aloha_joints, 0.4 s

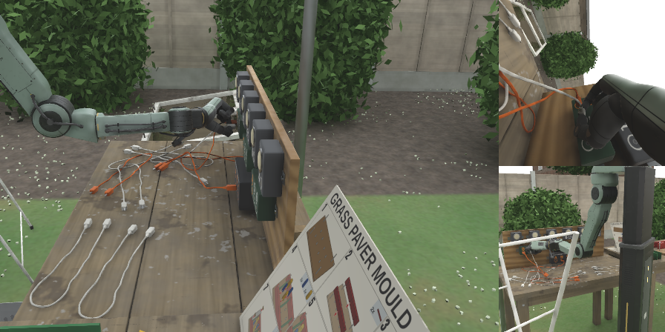R joints 27 24 69 76 -47 -122, 801 -173 137, 83 -15 -54, 45 75 48, 2, tips 21 41 129, 24 70 132, 8 55 75, -14 53 67. Torso joints 659. Base. Camera -85 -1376 613, 58 72 -38, 79 -62 3
[0.465, 0.412, 1.207, 1.330, -0.824, -2.138, 0.02, 0.021, 0.041, 0.129, 0.024, 0.070, 0.132, 0.008, 0.055, 0.075, -0.014, 0.053, 0.067, 0.659, 0.000, 0.000, 0.000]

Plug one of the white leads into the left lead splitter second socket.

[0.466, 0.430, 1.178, 1.338, -0.822, -2.152, 0.00, 0.024, 0.060, 0.119, 0.028, 0.051, 0.119, 0.008, 0.054, 0.076, -0.014, 0.052, 0.068, 0.659, 0.000, 0.000, 0.000]
